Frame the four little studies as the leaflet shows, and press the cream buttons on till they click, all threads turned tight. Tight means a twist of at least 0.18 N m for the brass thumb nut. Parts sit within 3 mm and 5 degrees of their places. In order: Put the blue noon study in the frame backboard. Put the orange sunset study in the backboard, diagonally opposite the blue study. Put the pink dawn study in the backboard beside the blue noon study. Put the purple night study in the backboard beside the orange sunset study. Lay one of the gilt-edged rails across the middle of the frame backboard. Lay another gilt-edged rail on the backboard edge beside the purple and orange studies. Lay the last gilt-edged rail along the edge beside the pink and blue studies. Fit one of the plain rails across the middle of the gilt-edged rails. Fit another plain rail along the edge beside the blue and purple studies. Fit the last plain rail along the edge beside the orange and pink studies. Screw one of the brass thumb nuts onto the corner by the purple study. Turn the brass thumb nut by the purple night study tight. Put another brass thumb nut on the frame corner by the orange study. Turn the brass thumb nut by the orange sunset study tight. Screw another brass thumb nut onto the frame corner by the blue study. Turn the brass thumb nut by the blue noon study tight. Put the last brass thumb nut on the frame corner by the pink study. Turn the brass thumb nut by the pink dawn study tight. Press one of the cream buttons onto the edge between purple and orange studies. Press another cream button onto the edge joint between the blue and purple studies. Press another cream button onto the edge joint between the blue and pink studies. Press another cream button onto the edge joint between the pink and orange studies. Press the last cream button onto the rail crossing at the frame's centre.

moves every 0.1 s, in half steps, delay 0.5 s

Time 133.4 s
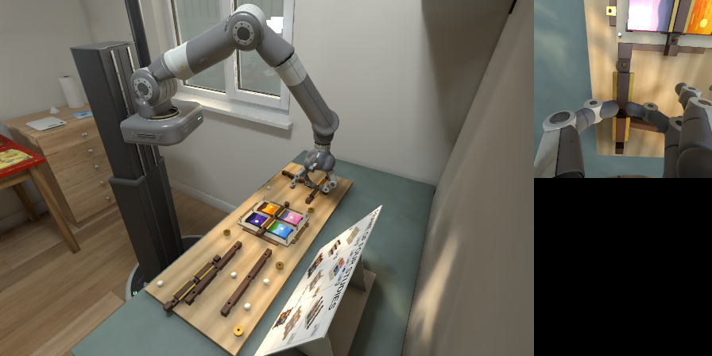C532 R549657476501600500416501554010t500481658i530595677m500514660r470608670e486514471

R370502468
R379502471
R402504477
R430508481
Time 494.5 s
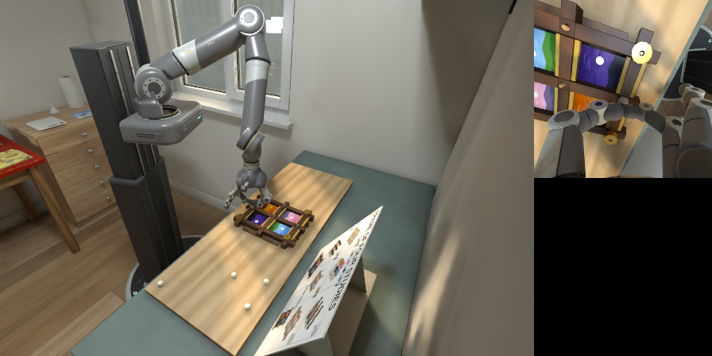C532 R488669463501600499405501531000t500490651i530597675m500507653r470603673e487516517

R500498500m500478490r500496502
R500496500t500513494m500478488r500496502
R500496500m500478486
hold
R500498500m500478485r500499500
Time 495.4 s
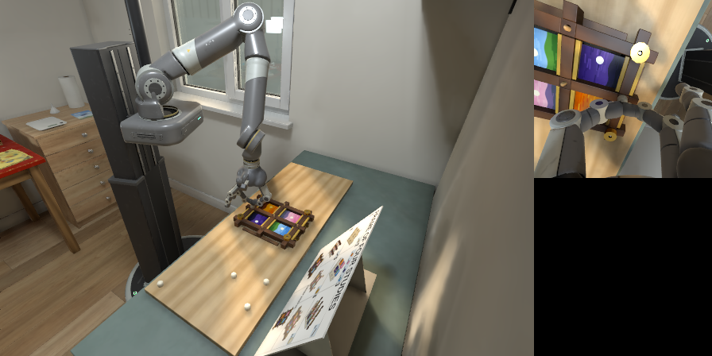C532 R487667464500600500405500531000t500489656i530595676m500506659r470595676e486514517

R500496500t500496500i500516491m500503498r500520489
R500496500t500487501i500521487m500515501r500520488
Rt500487502i500516489m500516502r500516489
Rt500490501i500512491r500514489
R499500498i500508494
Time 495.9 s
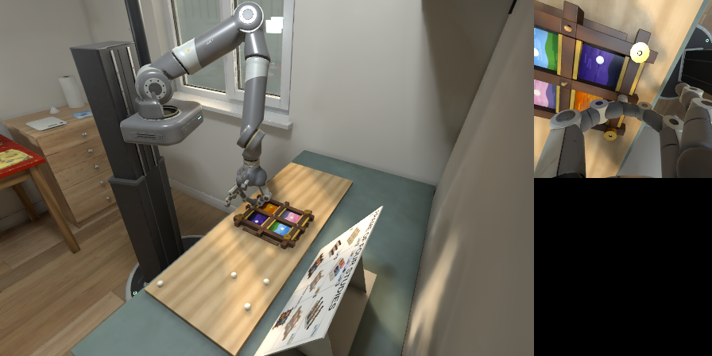C532 R487666464500600500405500531000t500489656i530595676m500506658r470594676e486514517

Rt500498500
R500502500i500504497m500501500
R500506500t500500501m500499500
R500510500t500501501
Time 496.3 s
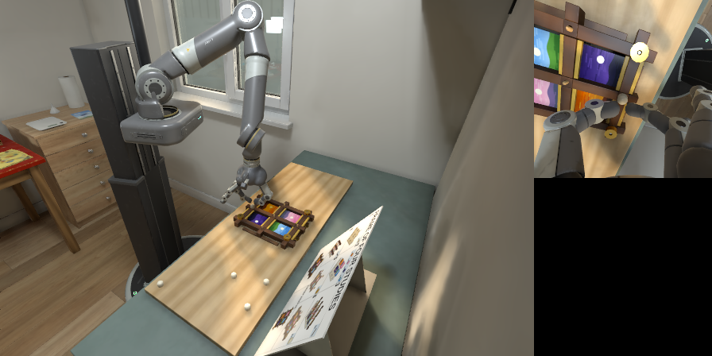C532 R487666464500600500405500531013t500480657i530615664m500517659r470615665e485513517

R500514500
R500512500t500501500
R500506500
R500502500
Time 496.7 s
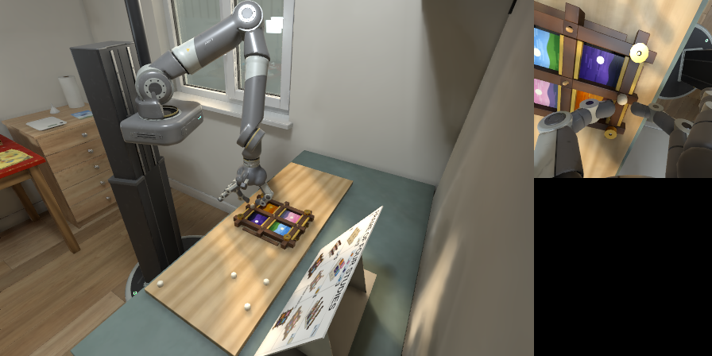C532 R487666464500600500405500531023t500476657i530623658m500522660r470624657e485513517

hold
hold
Rt500505500m500495500
hold
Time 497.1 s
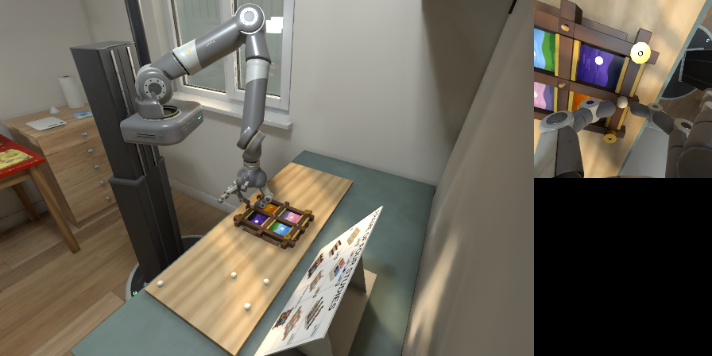C532 R487668463500600500405500531022t500476658i530624657m500521660r470624657e486515517

Rm500495500
Rt500504500m500495500
Rm500495500
Rt500504500m500495500
Rt500502498m500496497r500500501
Rt500507494i500494505m500486491r500495505
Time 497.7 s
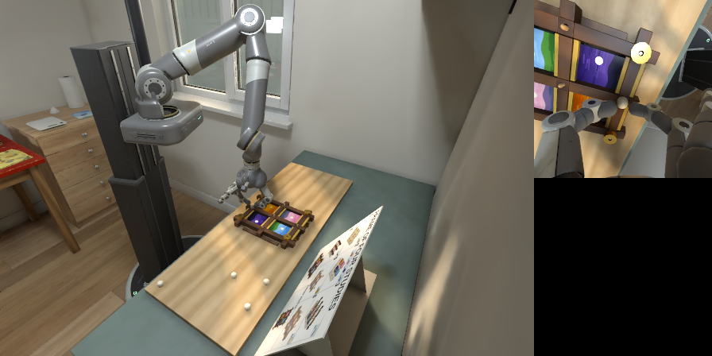C532 R487668463500600500405500531015t500479658i530624657m500518660r470624657e487516517

R500502500t500513491i500493506m500478485r500493506
Rt500515490i500492506m500476484r500491508
Rt500516490i500492506m500475483r500491507
Ri500492506r500493505
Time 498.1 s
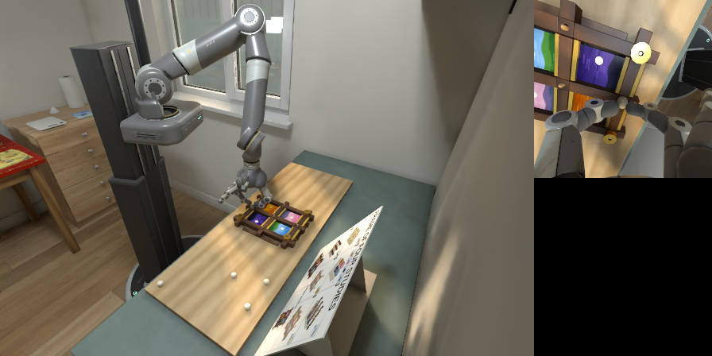C532 R487668463500600500405500531009t500482659i530624657m500514661r470625657e487515517

Ri500492505r500495504
Ri500492505r500495503
Ri500492505
Ri500492505r500499501
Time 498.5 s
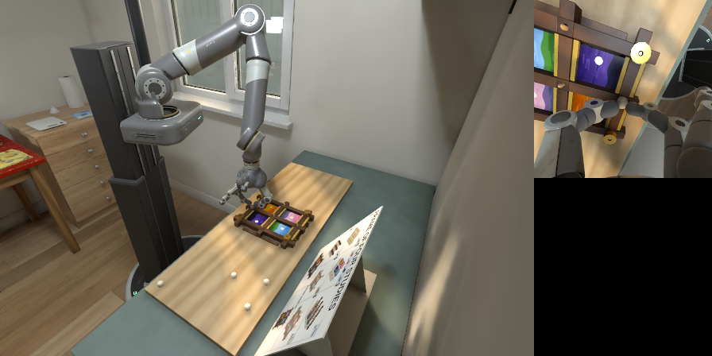C532 R487668464500600500405500531009t500482658i530617663m500514660r470616665e487516517

R500496500i500492504
R500494500i500493504
R500492500
R500492500i500496502
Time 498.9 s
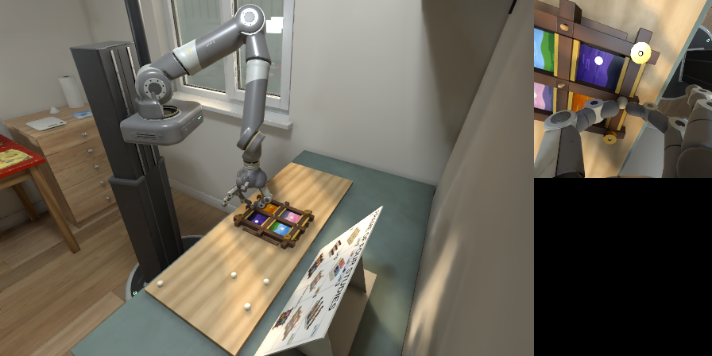C532 R487668464500600500405500531009t500482658i530607670m500514660r470607671e487516517

hold
hold
hold
hold
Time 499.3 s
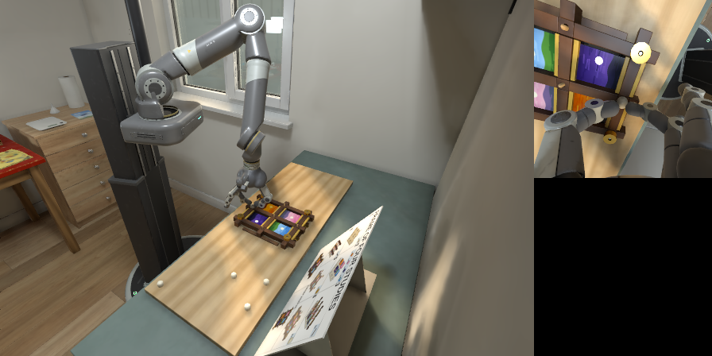C532 R487668464500600500405500531009t500482658i530598675m500514660r470606672e486515517

hold
R500500500
R500504500
R500506500
R500504500
R500502500
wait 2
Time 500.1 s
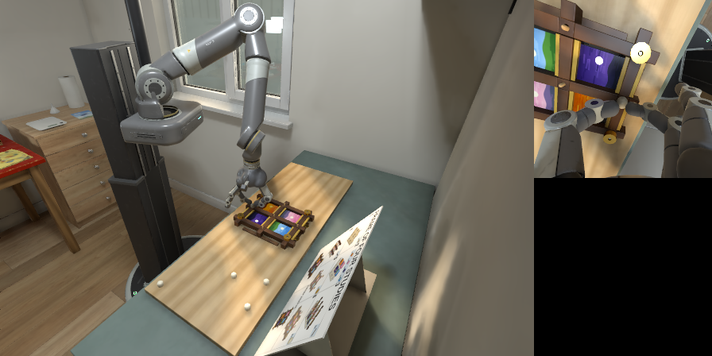C532 R487668464500600500405500531009t500482659i530595677m500514660r470606671e486515517

Rt500508495m500486492r500501499
Rt500501500m500499500r500501500
Rt500498500m500501500
Rt500497500m500503500r500501499
Rt500496500m500503500
R500502500t500498500
Ri500504498m500502500r500503499
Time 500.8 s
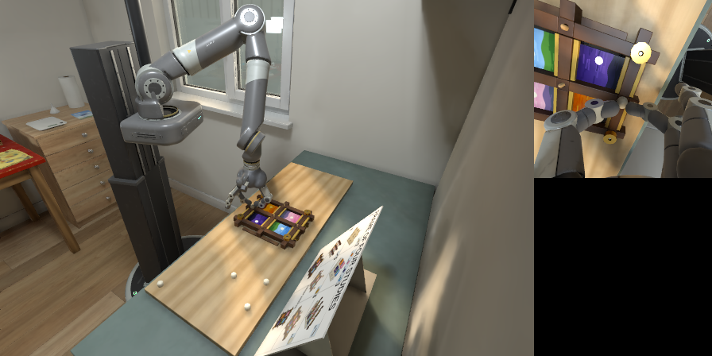C532 R487668464500600500405500531009t500482658i530595677m500514661r470605672e487516517

Rt500501500i500516491r500510493
Ri500519489r500512491
Ri500519488r500507495
Ri500514490
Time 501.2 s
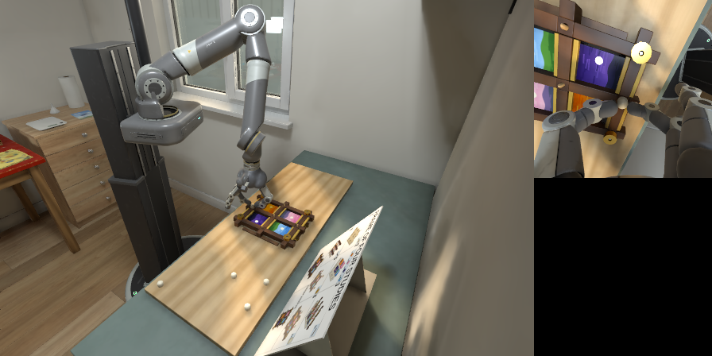C532 R487669464500600500405500531014t500479658i530595677m500517661r470606671e487516517

Ri500511492m500499500r500505496
Rr500506495
R500494500t500497500i500503497m500503500r500506494
R500484500i500501499r500506495
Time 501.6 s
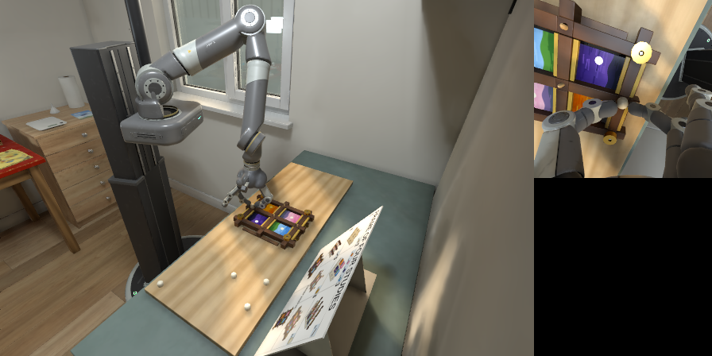C532 R487669464500600500405500531015t500479658i530610668m500518661r470613666e487516517

R497468497i500503497r500504496
R495454494i500505496
R486458481500498500500r500504496
R470476463i500502498r500503497
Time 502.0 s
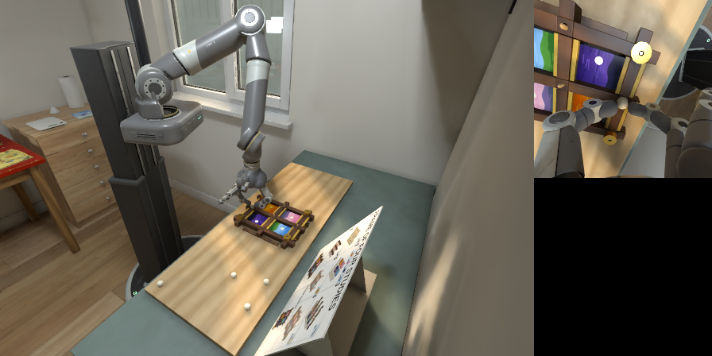C532 R487669464500600500405500531015t500480658i530623659m500517661r470620661e487516517

R453492438500496500500
R433500415
R421500402500494500500r500503497e519514403
R415500394500494500500e515518393
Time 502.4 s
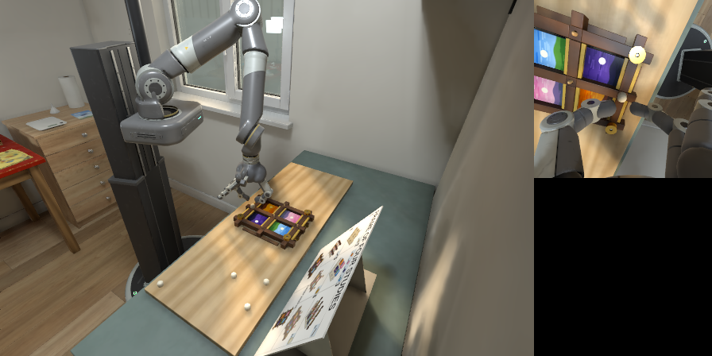C532 R487661463500600500405500531021t500477658i530624658m500521661r470621660e483510517

R413500393500494500500
R413500390500494500500r500503497
R413500390501494502500
R415500391500494500500r500503497
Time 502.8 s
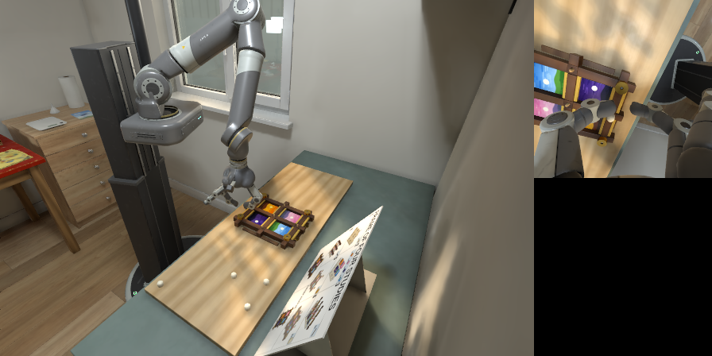C532 R475659447500600500404500528021t500477658i530625657m500521661r470620661e484507505

R412500391498494501500r500506494
R413500393498494501500
R416504393498494501500
R417508394498494501500
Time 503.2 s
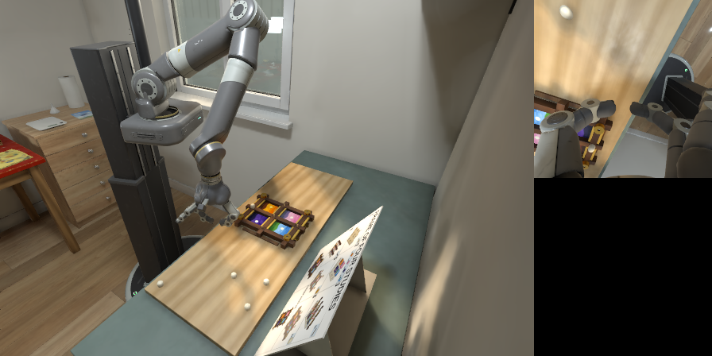C532 R456659423500600500403500523021t500477658i530625657m500521661r470619662e486511479

R428512409500496500500
R443514430499496498500
R462514454
R482514476
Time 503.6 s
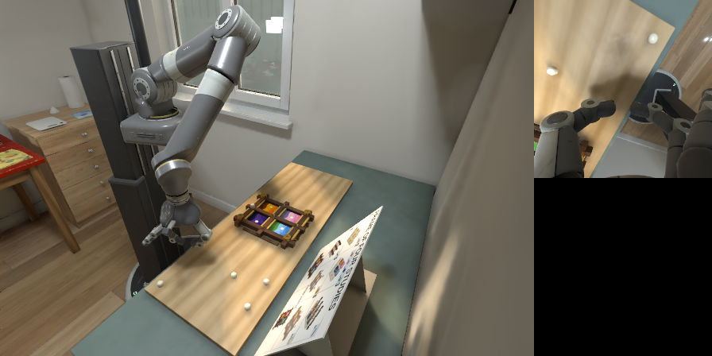C532 R437659399500600501402500518021t500477658i530625657m500521661r470619662e481516453

R495510491498500501500
R499504498
R500500500
hold
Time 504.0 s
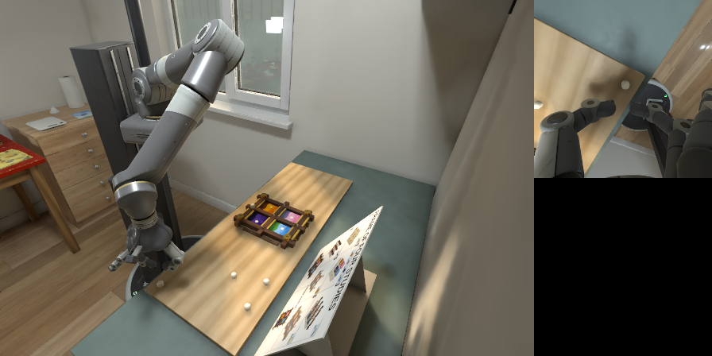C532 R423662381500600501401500515021t500477658i530625657m500521661r470619662e471523434

hold
hold
R503504500
R504510502
R504524502
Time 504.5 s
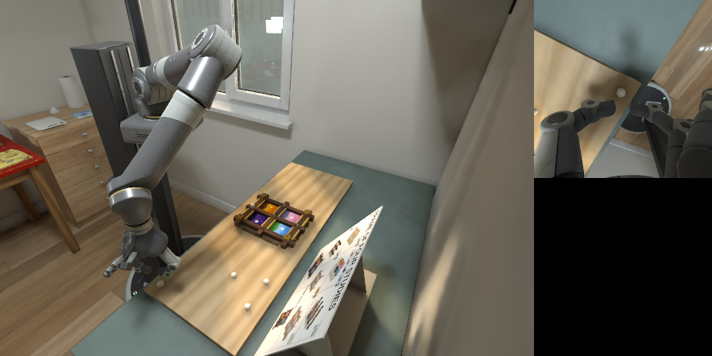C532 R421664379500600500401500514021t500477658i530625657m500521661r470619662e469526430

R501536502
R500542500
R500542500
R500528500
R500514500
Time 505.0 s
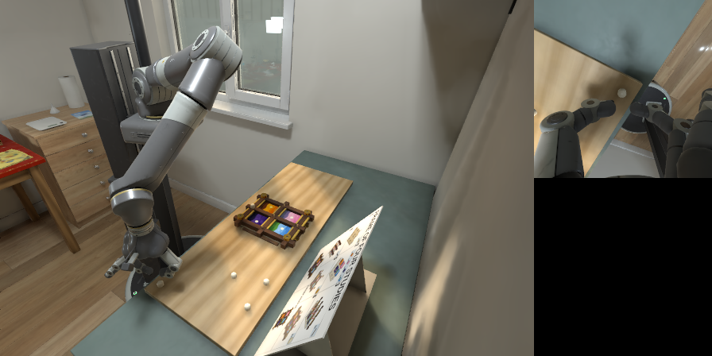C532 R422666379500600500401500515021t500477658i530625657m500521661r470619662e470527430

R500504500
hold
hold
hold
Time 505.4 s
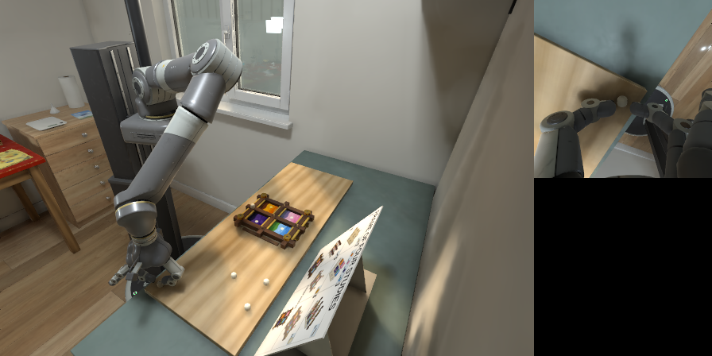C532 R422675379500600501401500515021t500477658i530625657m500521661r470619662e470533427

Rt500505500m500494500
hold
Rt500505499m500494499
Rt500504499m500494499
Rt500503500m500494500
Rt500501498i500499501m500495497r500505495
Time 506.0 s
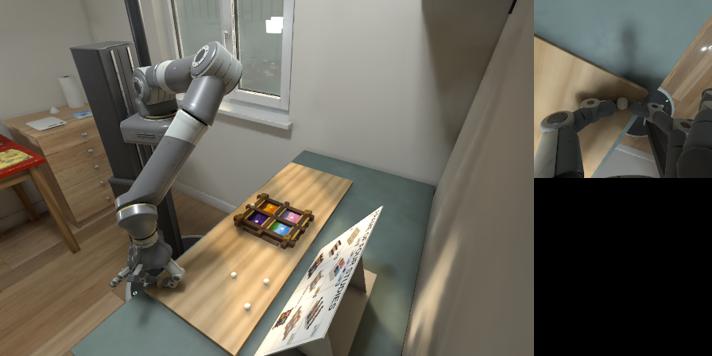C532 R422676379500600500401500515021t500477658i530625657m500521661r470619662e470534427

Rt500507495i500494505m500486491r500502498
Rt500513491i500493506m500478485r500499501
Rt500515490i500492506m500477484r500495504
Rt500517490i500492506m500475484r500494504
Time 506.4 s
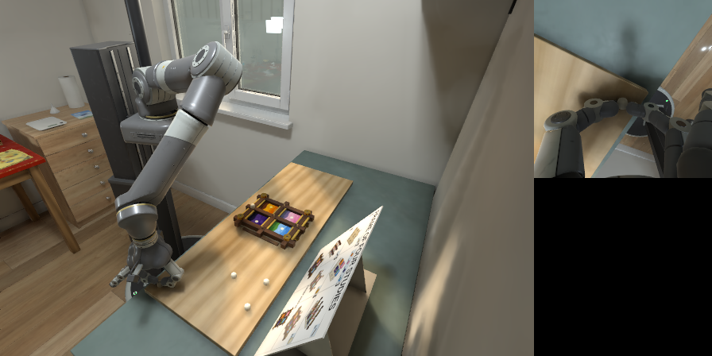C532 R422676379500600500401500515010t500481658i530625657m500515660r470619662e470534427

Ri500492506r500494504
Ri500492505r500495504
Ri500492505r500493505
R500498500i500492505
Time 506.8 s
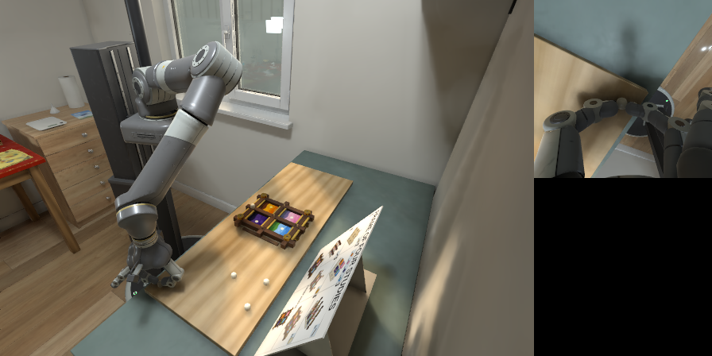C532 R422676379500600500401500515010t500481658i530620661m500514660r470617664e470534427

R500494500i500492505r500498501
R500478500i500492505m500475483r500502499
R500454500e505470517
R501440502i500497501r500499500
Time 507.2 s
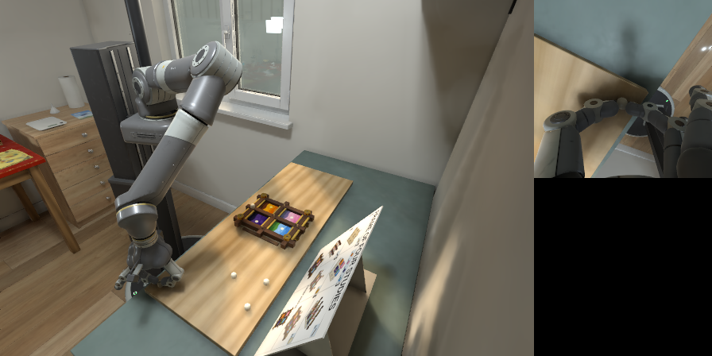C532 R422675379500600500401500515010t500481658i530611668m500514661r470610669e470534427

R503436503r500499500
R512446508500498500500r500498501
R528464520500496500500i500497501r500496502
R553482536501492502500
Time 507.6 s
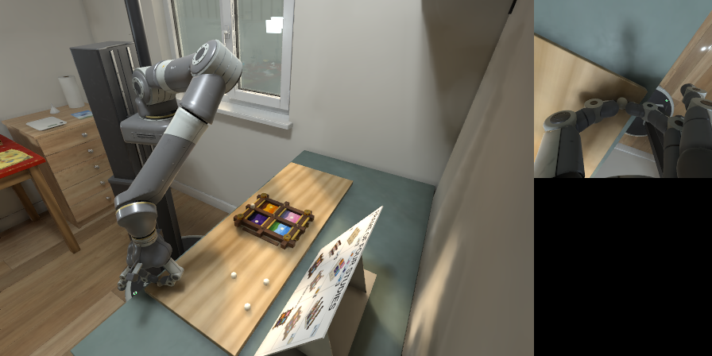C532 R422673379500600500401500515009t500481659i530601674m500514661r470606672e470533427

R580494555501488502500
R602500570500486500500r500496502
R613500579500484500500
R617500584502484499500
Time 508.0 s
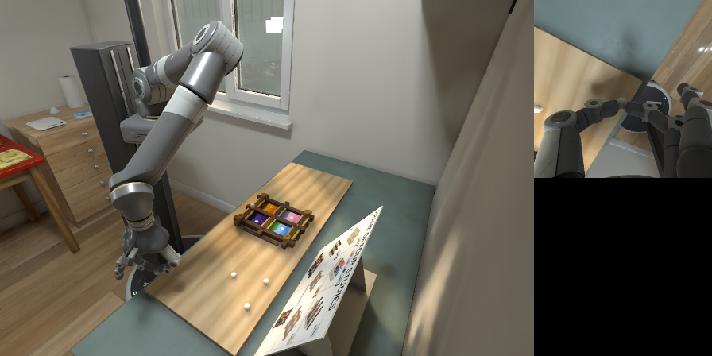C532 R423660380500600500401500514009t500481659i530597675m500514661r470605671e471523433

R619500584502484499500r500497501
R617500581500484500500
R618502583500484500500r500497501e527498607
R617502581502484499500e522502603
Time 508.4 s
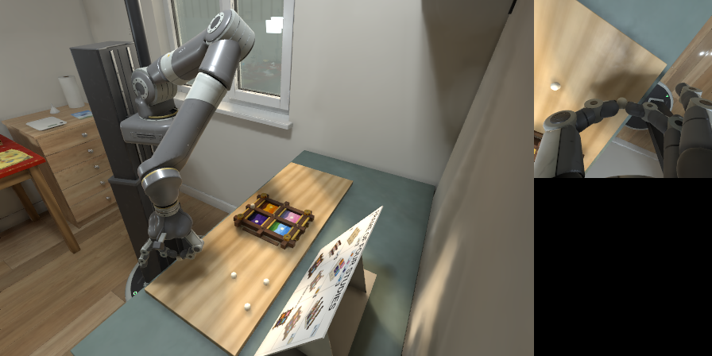C532 R439658391500600500400500506009t500481659i530595676m500514661r470601674e478518448

R613502579502484499500e514504594
R599502570500486500500e508504578
R581506556500488500500e506508561
R557508538502492499500
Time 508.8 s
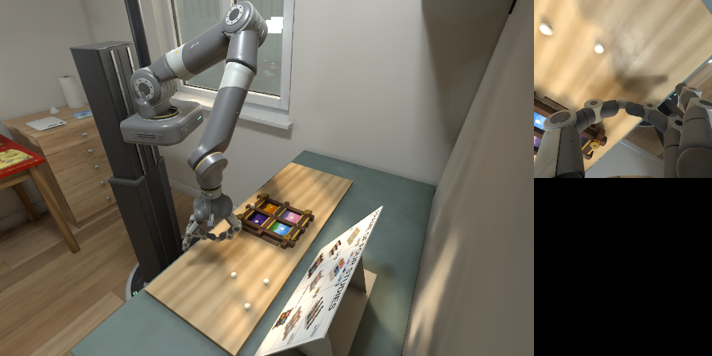C532 R465658409500600500400500494009t500481659i530595676m500514661r470597675e486514471

R528510520
R512510508
R504510502
R500508500
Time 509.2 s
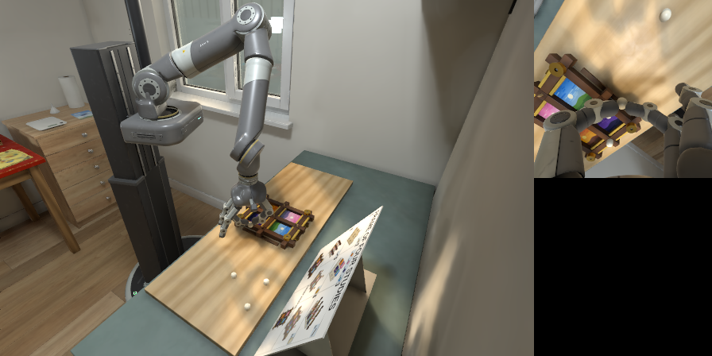C532 R489658427499600500402499482009t500481659i530595676m500514661r470596676e489515492

hold
hold
hold
hold
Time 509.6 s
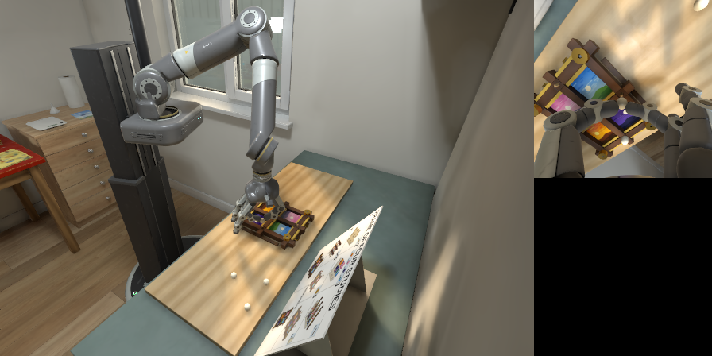C532 R497660432500600500402500479009t500481659i530595676m500514661r470596676e490517498

hold
R500502500
R500506503
R500512503
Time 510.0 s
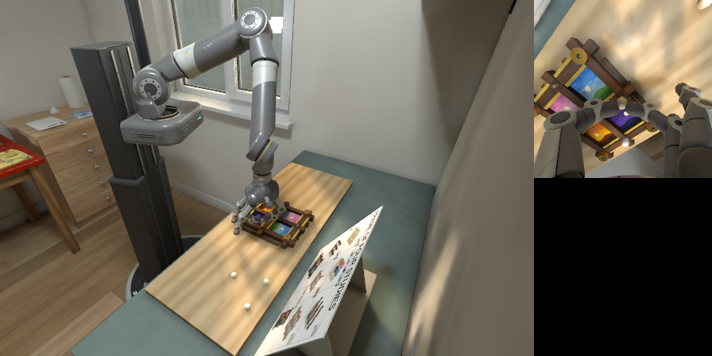C532 R497661433500600500402500479009t500481659i530595676m500514661r470596676e491518497

R500516500
R500520500
R500520500
R500514500
R500506500
R500502500
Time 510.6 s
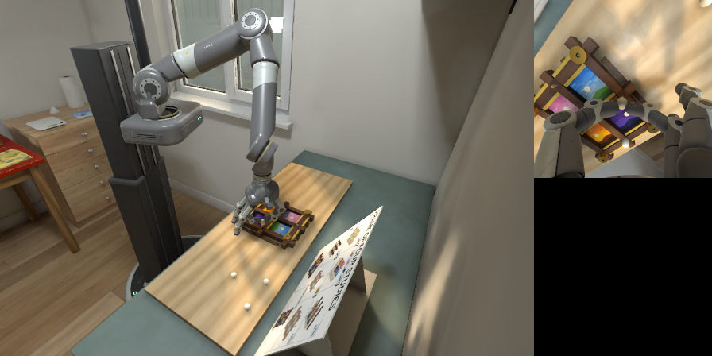C532 R497663433500600500402500479009t500481659i530595676m500514661r470596676e491519497

hold
hold
R500502500
R500506500
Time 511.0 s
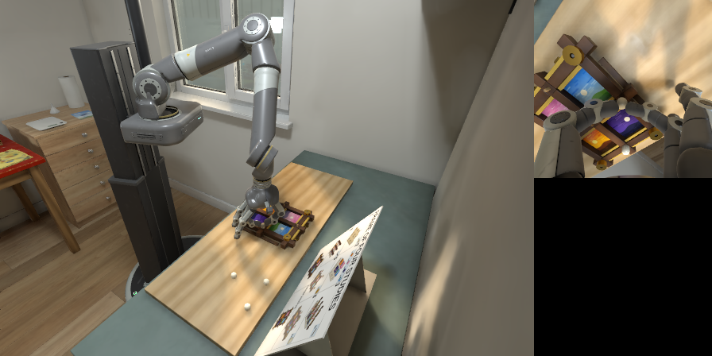C532 R497667433500600500402500479009t500481659i530595676m500514661r470596676e493522496

R500512500
R500518500
R500524500
R500530500
R498536501
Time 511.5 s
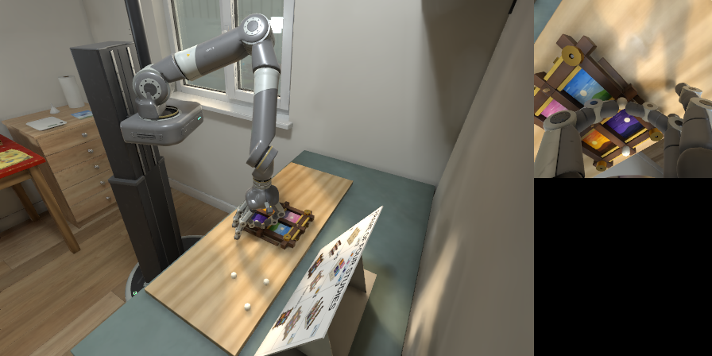C532 R497667433500600500402500479009t500481659i530595676m500514661r470596676e493522495

R498542501
R498542501
R498540501t500516494m500474488r500499500
R498538501
